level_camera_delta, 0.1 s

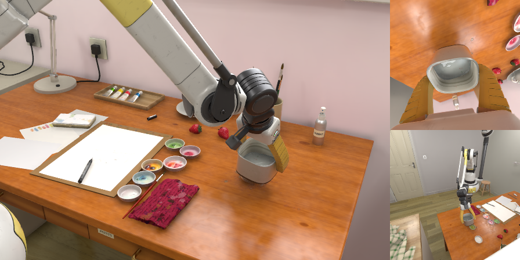R 165 547 864, 18 88 44, -80 -13 58, 93. Camera 635, 0 47 88, 100 0 0

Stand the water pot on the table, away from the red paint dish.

R513499452487511499491
